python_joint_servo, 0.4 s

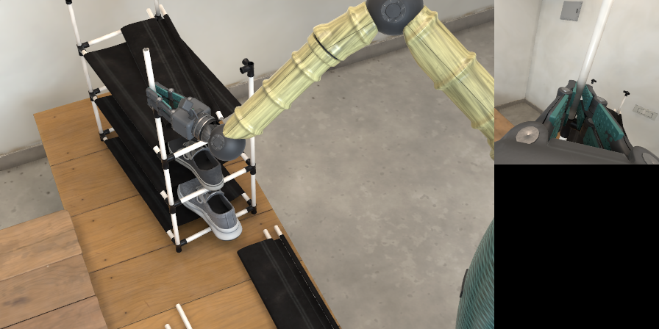R joints 130 12 25 96 25 69 -41, 1005 -189 673, 94 -33 4, -33 -94 2, 13. Torso joints 592. Camera 288 924 1872, 26 -61 -75, -93 -37 -2
arm.servo_j([2.263, 0.213, 0.439, 1.674, 0.429, 1.198, -0.711])
arm.gripper.move(0.013)
torso.move(0.592)

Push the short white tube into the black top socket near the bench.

arm.servo_j([2.268, 0.213, 0.440, 1.682, 0.424, 1.211, -0.704])
arm.gripper.move(0.000)
